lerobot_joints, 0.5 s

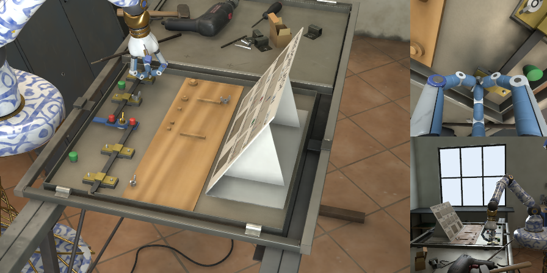R joints 5 36 54 114 -44 42 -105, 414 282 927, 11 11 -99, -99 2 -11, 8, tips 0 -14 133, 10 7 132, -9 4 132. Torso joints 543. Base. Camera 1014 -1362 2024, -20 77 -61, 97 26 1
{"j1.pos": 4.8, "j2.pos": 36.2, "j3.pos": 54.2, "j4.pos": 113.9, "j5.pos": -44.4, "j6.pos": 42.2, "j7.pos": -104.6, "grip.pos": 6, "thumb_x.pos": 0.0, "thumb_y.pos": -14.1, "thumb_z.pos": 133.0, "index_x.pos": 10.0, "index_y.pos": 6.6, "index_z.pos": 131.8, "middle_x.pos": -8.6, "middle_y.pos": 4.5, "middle_z.pos": 132.4, "t1.pos": 543.0, "forward.pos": 0.0, "left.pos": 0.0, "turn_left.pos": 0.0}

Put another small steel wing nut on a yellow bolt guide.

{"j1.pos": 4.7, "j2.pos": 36.3, "j3.pos": 54.0, "j4.pos": 114.1, "j5.pos": -44.6, "j6.pos": 42.0, "j7.pos": -104.4, "grip.pos": 9, "thumb_x.pos": 0.0, "thumb_y.pos": -17.1, "thumb_z.pos": 132.8, "index_x.pos": 11.5, "index_y.pos": 7.1, "index_z.pos": 131.8, "middle_x.pos": -11.2, "middle_y.pos": 5.9, "middle_z.pos": 132.2, "t1.pos": 542.9, "forward.pos": 0.0, "left.pos": 0.0, "turn_left.pos": 0.0}
